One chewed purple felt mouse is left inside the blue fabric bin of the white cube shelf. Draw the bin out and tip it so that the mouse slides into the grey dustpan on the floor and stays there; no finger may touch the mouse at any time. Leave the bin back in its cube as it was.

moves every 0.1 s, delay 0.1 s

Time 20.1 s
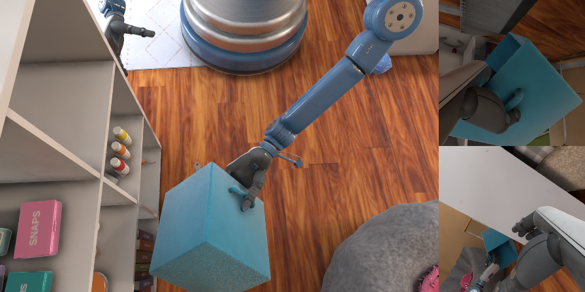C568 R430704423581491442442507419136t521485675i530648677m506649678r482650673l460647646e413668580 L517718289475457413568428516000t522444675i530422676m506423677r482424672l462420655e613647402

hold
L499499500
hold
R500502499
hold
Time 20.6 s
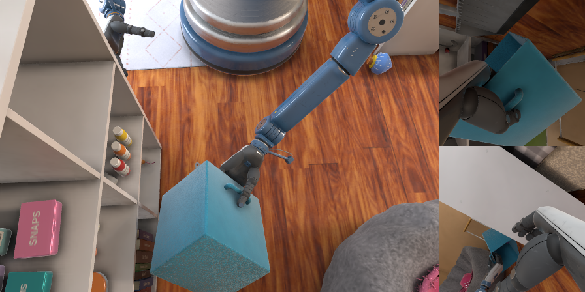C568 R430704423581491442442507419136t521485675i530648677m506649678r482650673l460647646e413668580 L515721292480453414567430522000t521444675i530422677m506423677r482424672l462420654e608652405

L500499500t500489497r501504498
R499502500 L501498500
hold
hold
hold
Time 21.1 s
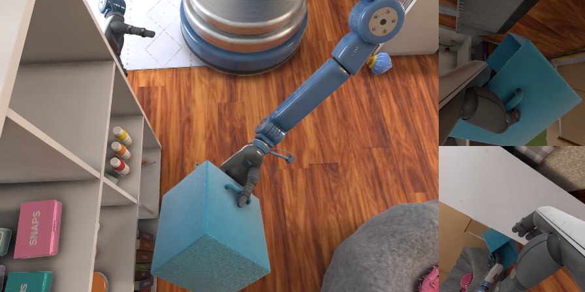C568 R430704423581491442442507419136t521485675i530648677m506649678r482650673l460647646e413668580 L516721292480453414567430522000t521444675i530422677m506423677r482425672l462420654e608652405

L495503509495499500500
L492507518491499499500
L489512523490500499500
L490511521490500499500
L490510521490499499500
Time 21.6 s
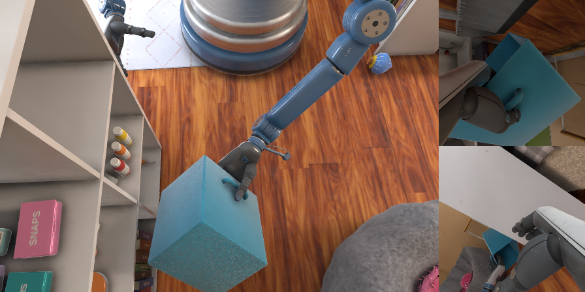C568 R430704423581491442442507419136t521485675i530648677m506649678r482650673l460647646e413668580 L513723298479447418566430528000t521444675i530422677m506423677r482425672l462420654e605656408

L491510521490499499500
L493511519490499499500
L494511517490499499500
L496510516490499499500
L496510515490499499500
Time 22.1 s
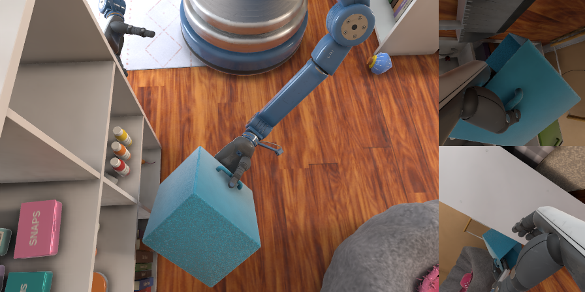C568 R430704423581491442442507419136t521485675i530648677m506649678r482650673l460647646e413668580 L509727308478435427564434540000t521444675i530422677m506423677r482425672l462420654e595663413

L496511515490498499500
L495511515490498499500
L496510515490499499500
L496510514491499499500
L497506509
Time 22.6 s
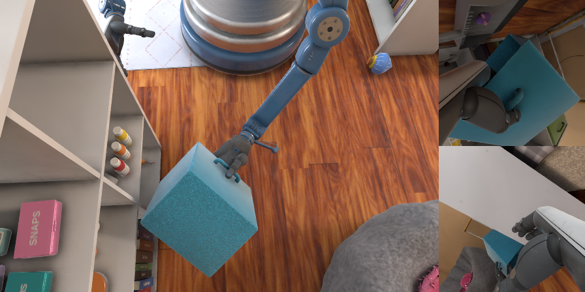C568 R430704423581491442442507419136t521485675i530648677m506649678r482650673l460647646e413668580 L508732317476425439561439551000t521444675i530422677m506423677r482425672l462420654e581669418

hold
hold
hold
L502493491504500502500
L505486481510500503500t501489497i499509496l500501500
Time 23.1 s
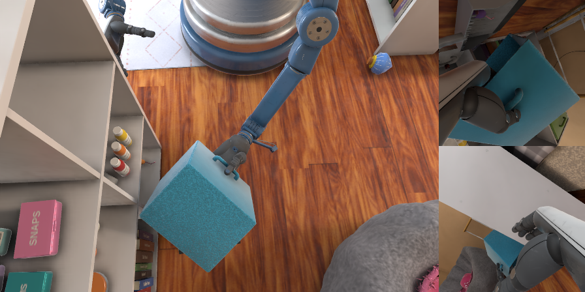C568 R430704423581491442442507419136t521485675i530648677m506649678r482650673l460647646e413668580 L507734319476422442560441554000t522444675i530422677m506423677r482425672l462421654e576671420

L508481474513501504500
L507480471515502504500
L510479467517502504500
L514477462517502505500
L517477461516503504500
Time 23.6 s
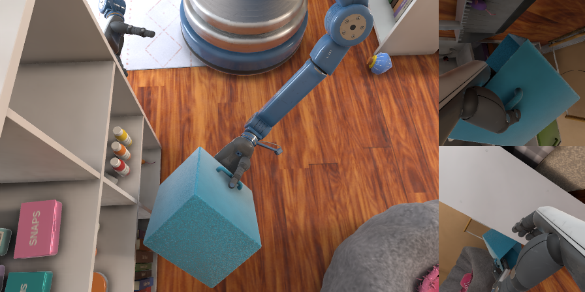C568 R430704423581491442442507419136t521485675i530648677m506649678r482650673l460647646e413668580 L510726305480438424564433537000t522444675i530422676m506423677r482425672l462421655e598662412

L518475463515506502500
L519472469515508501500
L518470475515510499500
L517468480515511498500
L516468484516510497500
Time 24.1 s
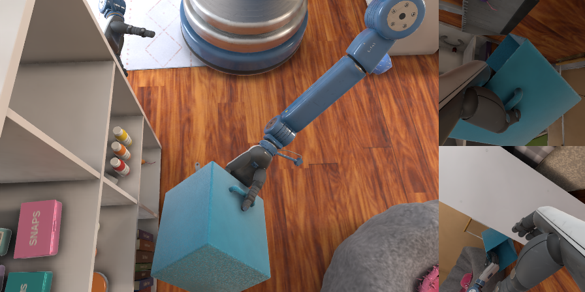C568 R430704423581491442442507419136t521485675i530648677m506649678r482650673l460647646e413668580 L519715287472463411567427510000t522443675i530422676m506423677r482425672l461420655e618642400

L514468488516508496500
L511467492516507496500
L508466497517506496500
L505465501518503497500
L501468506517502497500
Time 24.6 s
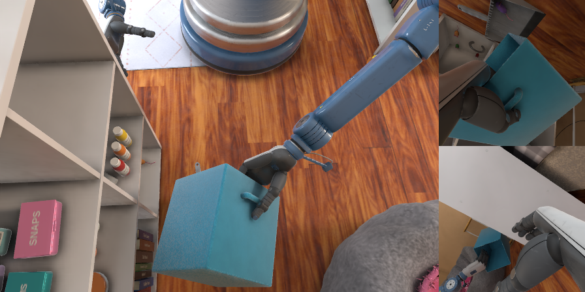C568 R430704423581491442442507419136t521485675i530648677m506649678r482650673l460647646e414668580 L525701282458494410561424477000t522443675i530422676m506423677r482425672l461420655e633614391

L499472507514500497500e513481502
L497475508511499497500e511493506
L497480509510498498500
L496476509512497499500
L496469511515495499500
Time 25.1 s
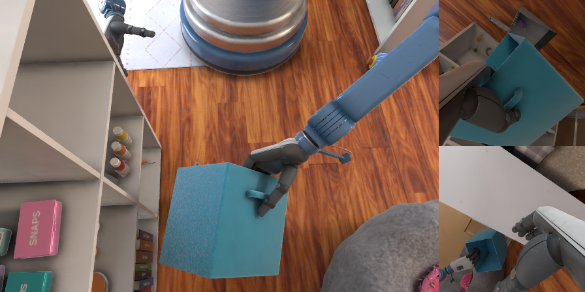C568 R430704423581491442442507419136t521485675i530648677m506649678r482650673l460647646e413668580 L528689284458520411556429458000t522444675i530422676m506423677r482425672l461420655e639602390

L494463514517493499500
L493464517518493500500
L492464517518492501500
L491463518517491501500
L490462518516490501500
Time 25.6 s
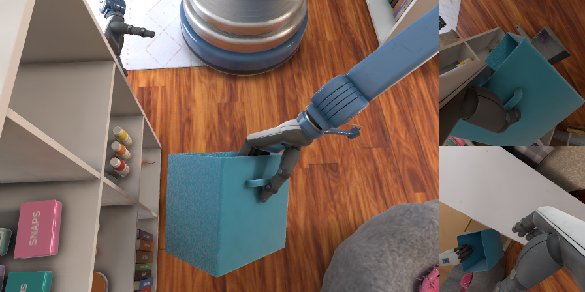C568 R430704423581491442442507419136t521485675i530648677m506649678r482650673l460647646e413668580 L527673291469547417559442445000t522444675i530423676m506424677r482425672l461419655e641590388

L489462519516490502500
L489462519516489503500t501488496i500508497r500503499l501504499
L489462519516489503500
L489461519515488504500
L488461520515488505500
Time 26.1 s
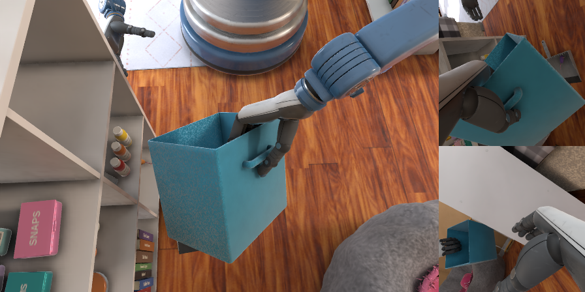C568 R430704423581491442442507419136t521485675i530648677m506649678r482650673l460647646e413668580 L524654302483568429571458443000t522444675i530423676m506424677r482425672l461420655e640585387

L488461520515489505500
L489461519515489506500
L489461519515489508500
L490461519514490510500
L490463519514491510500
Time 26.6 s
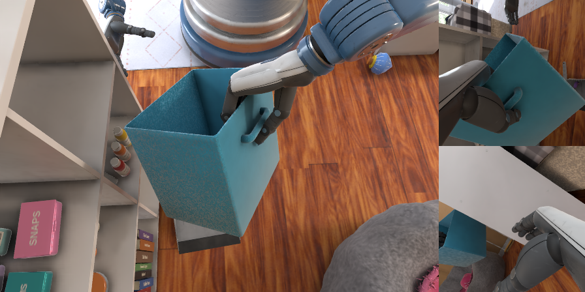C568 R430704423581491442442507419136t521485675i530648677m506649678r482650673l460647646e413668580 L520635313489584446584479450000t522444676i530423676m506424677r482425672l461420655e639582385

L491463517514491511500
L491465516515492512500
L492466515514493513500
L493470514514494513500
L494474513513494513500
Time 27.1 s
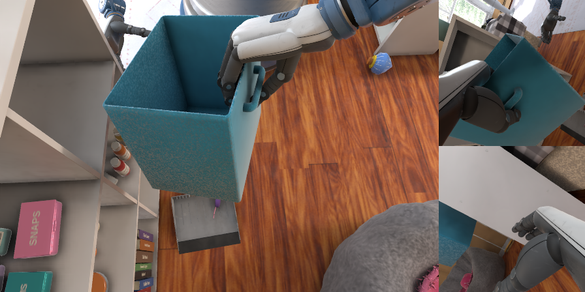C568 R430704423581491442442507419136t521485675i530648677m506649678r482650673l460647646e413668580 L516616324480592466592506461000t522444676i530423676m506424677r482426672l461420655e643576387

L495480509512496513500m499501500r501503499l502504499
L496485506511498512500
L498491503511499511500
L499494501510499511500
L501498500508500511500
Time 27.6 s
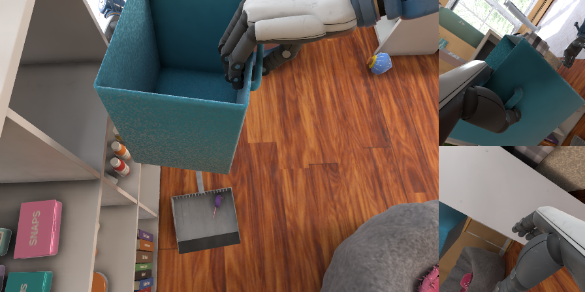C568 R430704423581491442442507419136t521485675i530648677m506649678r482650673l460647646e413668580 L514606330465592484591530471000t522444676i530423676m505424677r483426672l462421655e647567391

L502502499507502510500
L501503498505502507500
L499501498503501504500
hold
hold
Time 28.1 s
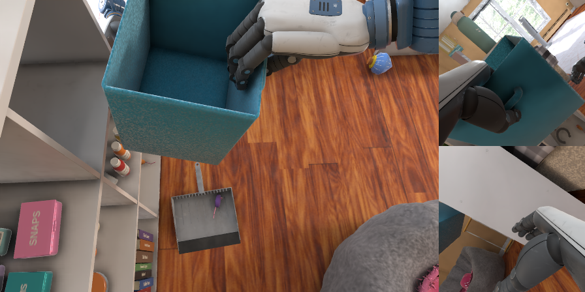C568 R430704423581491442442507419136t521485675i530648677m506649678r482650673l460647646e413668580 L515606330453588495586545473000t522444676i530423676m505424677r483427672l462422655e649564393

hold
hold
L497501500
L496501500
hold
hold
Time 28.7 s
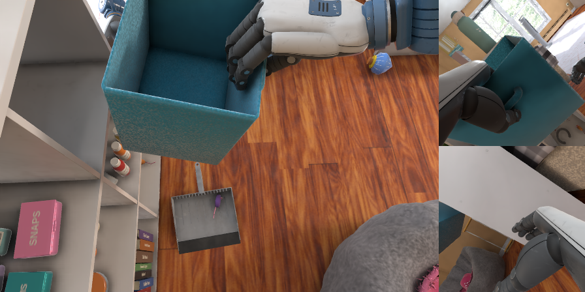C568 R430704423581491442442507419136t521485675i530648677m506649678r482650673l460647646e413668580 L515606330453588495586544473000t522444676i530423676m505424677r483427672l462422655e649564393

hold
L491501495499500502500
L483502491498499504500
L477503489498499504500
L475502489498500503500
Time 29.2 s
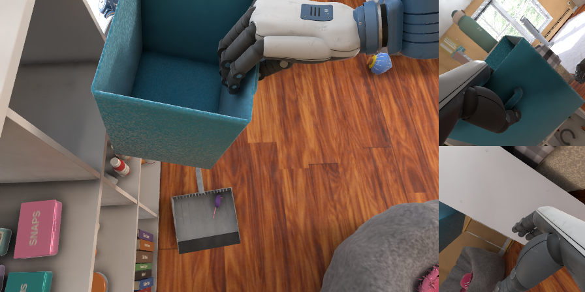C568 R430704423581491442442507419136t521485675i530648677m506649678r482650673l460647646e413668580 L511607328451587493585546473000t522445676i530423676m505424677r483427672l462422655e647569391

L473502488
L473501488
L473502490500499502500
L473503493
L473505499499497502500
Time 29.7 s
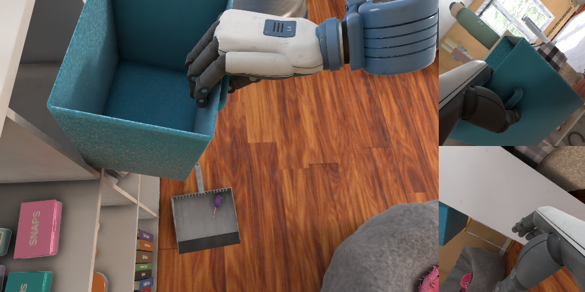C568 R430704422581491442442507419136t521485675i530648677m506649678r482650673l460647646e413668580 L498608322450586492584546473000t522445676i530423676m505424677r483427672l462422655e635585383

L474506505499495502500
L475506511499494501500
L476505515500493500500t499487496i499507498r500502499l501503499
L475501515500494498500
L474496512499495497500m501501499
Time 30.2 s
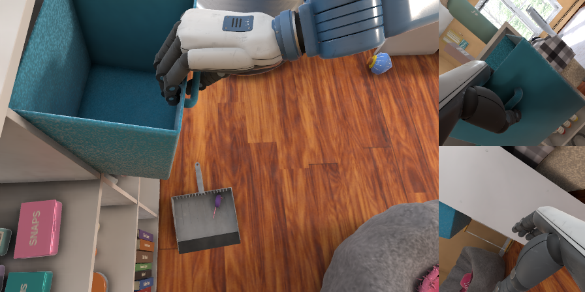C568 R430704423581491442442507419136t521485675i530648677m506649678r482650673l460647646e413668580 L485610326453587488587545480000t522445676i530423676m505424677r483426672l462421655e630589380

L472493509499496496500m501503498r500501499
L472491507500497495500m500502499
L472490507500498495500
L472491506500498495500
L472492505500498495500
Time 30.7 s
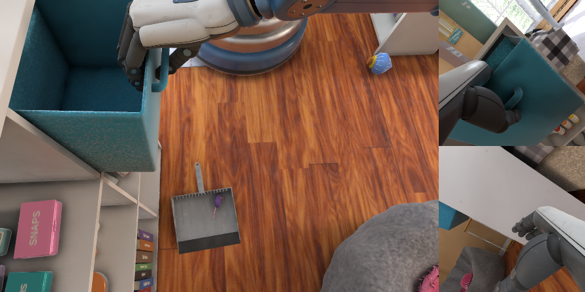C568 R430704422581491442442507419136t521485675i530648677m506649678r482650673l460647646e413668580 L472605330462591485592536485000t522445676i530423677m505425677r482426671l462422655e618591374

L472493503500498495500
L474495503499499496500
L478497502499499497500
L487498501
hold
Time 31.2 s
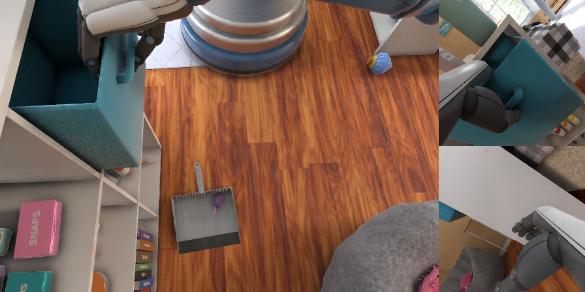C568 R430704423581491442442507419136t521485675i530648677m506649678r482650673l460647646e413668580 L460602332471594484596527488000t522445676i530423677m505425677r482426671l462422655e601591367

hold
L499501501500500500500
hold
hold
hold
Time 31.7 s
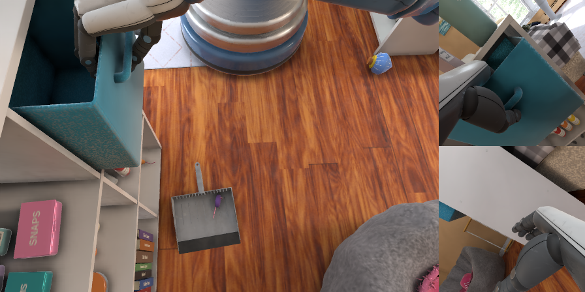C568 R430704423581491442442507419136t521485675i530648677m506649678r482650673l460647646e413668580 L460602332471594484596527488000t522445676i530423677m505425677r482426671l462422655e600591367

Lt500487496m501502499r500500501l500501499
L500502500
L500503500
Li499509496m500503498r500501500l499501500
hold
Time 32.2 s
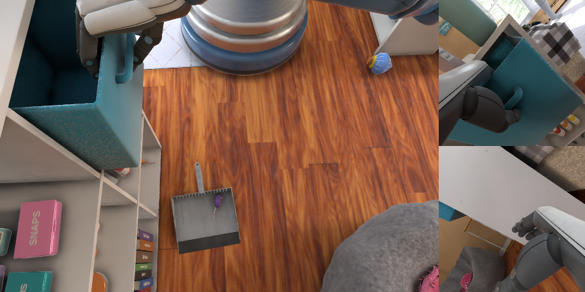C568 R430704423581491442442507419136t521485675i530648677m506649678r482650673l460647646e413668580 L461602332471594484595527488000t522445676i530423677m506425677r482426672l462422654e601592367

hold
Lt500493498i500504498m500502499l500501500
L499501500t501500500i501500500m500500501r500499500l501500500
Lt500501500m500499500l500499500
L500500500500500499500t500501500i500499500r500499500
L500499501m500499500r500498500l500498500
L500499501500500498500t500500499i499499500m500498500r500498500
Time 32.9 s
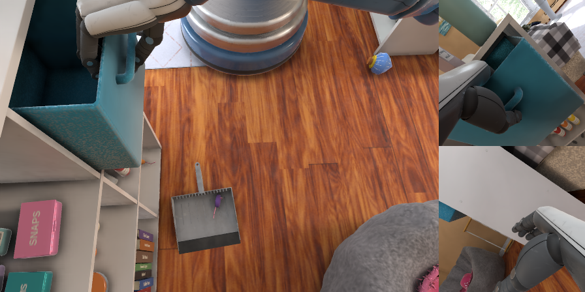C568 R430704423581491442442507419136t521485675i530648677m506649678r482650673l460647646e413668580 L461602332471594484596527488004t522447676i530421677m506424677r482425672l461421655e601591367

L500499501500499498500t499504499i500495500m500494500r500494500l500495500
L501499500501499498500t499509500i500488501m500489500r500489500l500491500
L501499500501499498500t499514500i500485501m500486501r501490499l499486500
L501499500501500497500t499517500i500486501m500486501r500488500l499485500
L500499501500500497500t500515500i500489501m500488501r500487500l500487500
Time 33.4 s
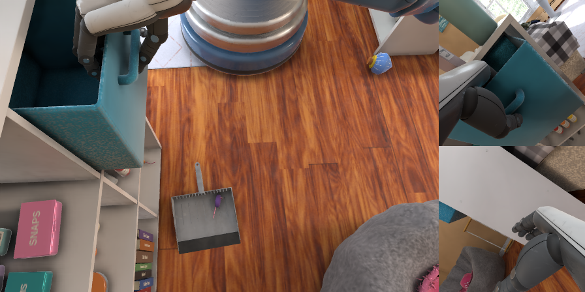C568 R430704423581491442442507419136t521485675i530648677m506649678r482650673l460647646e413668580 L462601332474595484596524490024t521457676i530410677m506413677r482415672l462411655e600590367

L501499500500499497500i500490500m500489500r500486501l500488500
L501499500500499497500t501507501i500489500m500489500r500485501l500488500
L501498500501499497500i500493500m500492500
L501498500501499497500i500497500
L502498500i500501500
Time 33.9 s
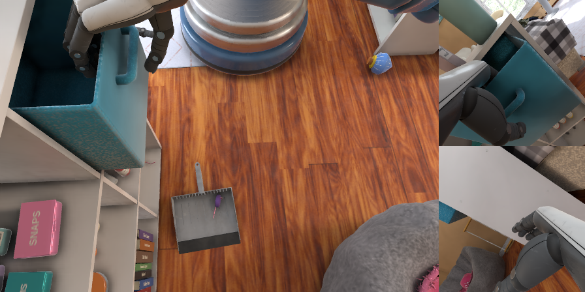C568 R430704423581491442442507419136t521485675i530648677m506649678r482650673l460647646e413668580 L463600332479597485598520491059t521474677i530392678m506394678r482394673l461390655e599589366

L502499500501499497500i500501500
L502497500
L501485500501501503500
L502473501500502509500
L504464500500502514500
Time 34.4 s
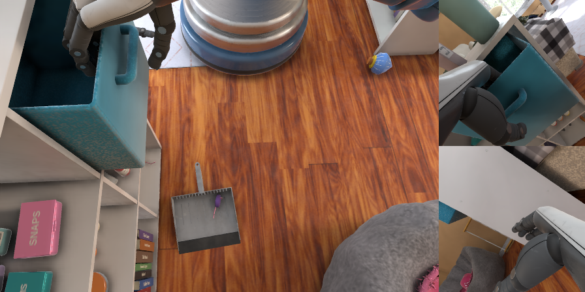C568 R430704423581491442442507419136t521485675i530648677m506649678r482650673l460647646e413668580 L465597332481597486598518491060t522474677i530393678m506393678r482393673l461390655e598587365

L504463500501502517500t500499500i500501500m500501500l500501500
L506468500502502518500
L508475500503502518500
L512486500505500518500
L517494501506499518500e545502521
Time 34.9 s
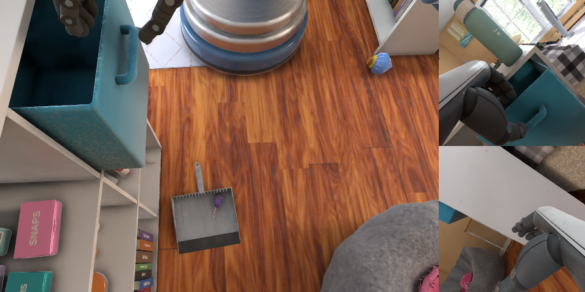C568 R430704423581491442442507419136t521485675i530648677m506649678r482650673l460647646e413668580 L467579332454588489588545489059t522474677i530394678m506394678r482393673l461390655e609588369

L521503501507498517500e551495525
L521508501508497516500e550492527
L515514500507498515500e541492524
L509517499505499513500e529498519
L504520498504499512500e518507514
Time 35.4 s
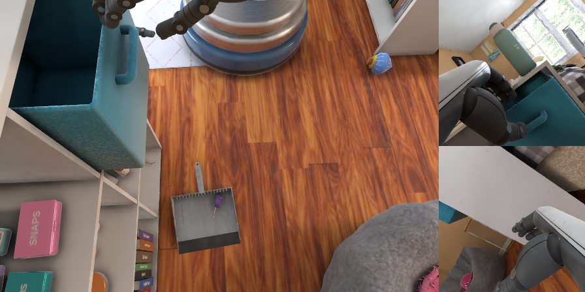C568 R430704423581491442442507419136t521485675i530648677m506649678r482650673l460647646e413668580 L476578333430571496571570498058t522473677i530394678m506394678r482393673l461390655e631586380

L501523498503499512500e512515512
L499526497501500512500e506525510
L497528497500500512500e500535509
L496532496500500513500e495549511
L496534496500500514500e490557513
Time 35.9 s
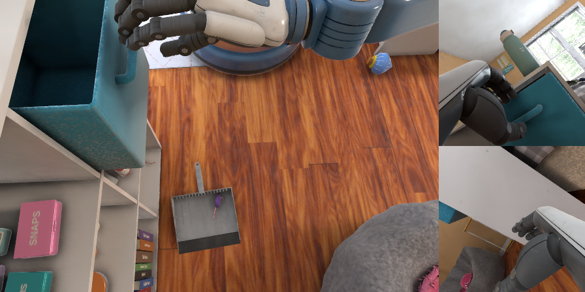C568 R430704423581491442442507419136t521485675i530648677m506649678r482650673l460647646e413668580 L477588332415553497553585501058t522473677i530394678m506394678r482393673l461390655e636594385

L497526497501500510500e492543511
L497512499e496520506
L497502500500500501500e499504501
Le501500501
hold
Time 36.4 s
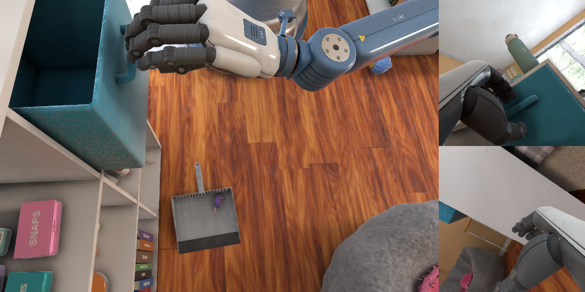C568 R430704422581491442442507419136t521485675i530648677m506649678r482650673l460647646e413668580 L476595331409540497540591501058t522473677i530394678m506394678r482393673l461390655e633610389

hold
L491502499
L482501499
L471501499
L464501498
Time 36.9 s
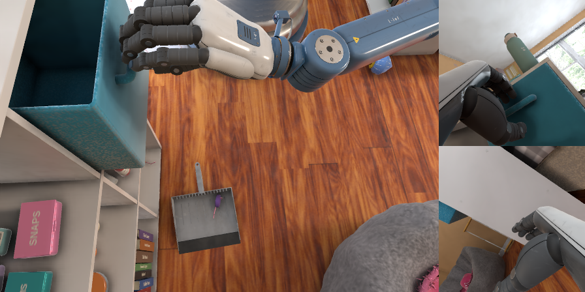C568 R430704423581491442442507419136t521485675i530648677m506649678r482650673l460647646e414668580 L472596331409540497540591501058t522473677i530394678m506394678r482393673l461390655e630611387

L457502498
L455502498
L458501499
L464501498
L471501499
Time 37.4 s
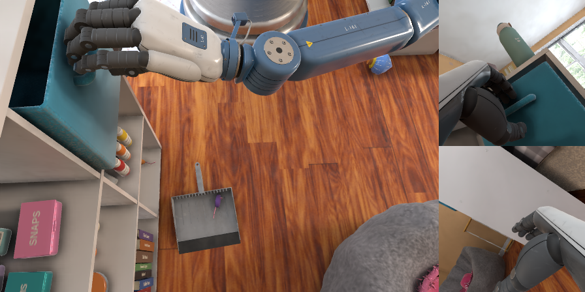C568 R430704422581491442442507419136t521485675i530648677m506649678r482650673l460647646e414668579 L452596330409541498541591501058t522473677i530395678m506394678r482393673l461390655e613614379

L478502499i500498501
L487501500
Li500498500
L498501500
hold
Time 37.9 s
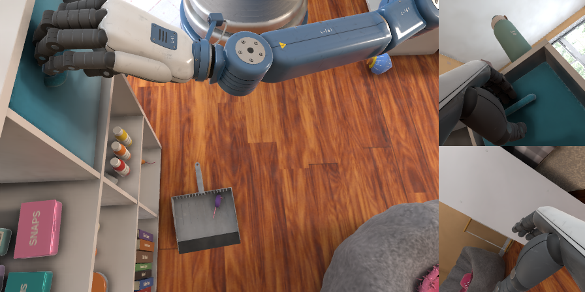C568 R430704423581491442442507419136t521485675i530648677m506649678r482650673l460647646e413668580 L443596330409541497541591501059t522473677i530394679m506394678r482393673l461390655e606615376

Li500501500
hold
L505501500500500499500
L518500501500500497500
L532498501500500495500t500503500i500497500m500497500r500498500l500497500
L540497502500500495500t500506500i500494500m500493500r500494500l500494500e541477510
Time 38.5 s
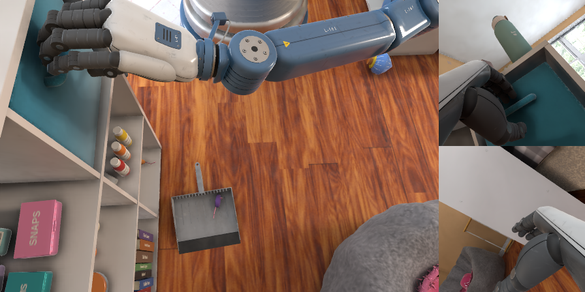C568 R430704423581491442442507419136t521485675i530648677m506649678r482650673l460647646e413668580 L446596330409542497542591502058t522473677i530394678m506394678r482393673l461390655e609614377

L543498502500501494500t500509500i500491500m500490500r500491500l500494500e542476513
L543499502501501494500t500511500i500490500m500489500r500489500l500493501
L540498502501501494500t500510500i500490500m500490500r500490500l500490501
L534500502501501495500
L524500501500501496500l500496499
